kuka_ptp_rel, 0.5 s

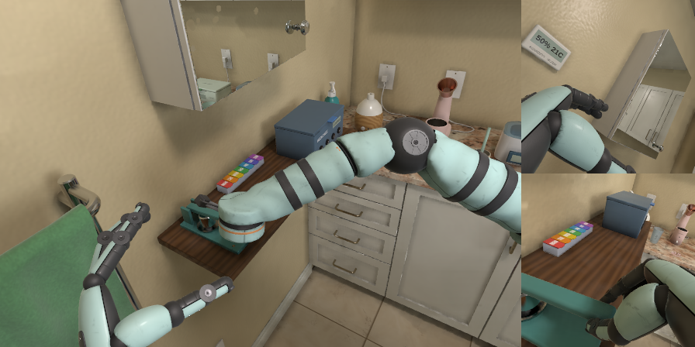R joints 130 23 -119 66 -119 105 -53, 640 -80 72, 53 -1 -85, -1 -100 0, 10, tips 13 23 105, 13 54 106, 5 37 57. L joints 52 62 15 114 117 -50 81, 437 207 372, -3 -100 4, -91 1 -41, 81, tips 13 10 103, 18 -89 104, 3 -89 105. Torso joints 221. Camera 249 319 586, 51 -64 -57, -82 -56 -10

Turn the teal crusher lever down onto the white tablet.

R: PTP_REL {A1 0.29, A2 0.50, A3 0.11, A4 0.94, A5 0.08, A6 0.03, A7 0.35}
R: GRIP(10.0)
R: SET_thumb({thumb_x 0.7, thumb_y -4.6, thumb_z 1.2})
R: SET_index({index_x -0.6, index_y 8.1, index_z 1.8})
L: PTP_REL {A1 0.04, A2 0.07, A3 -0.02, A4 0.09, A5 -0.08, A6 0.06, A7 0.12}
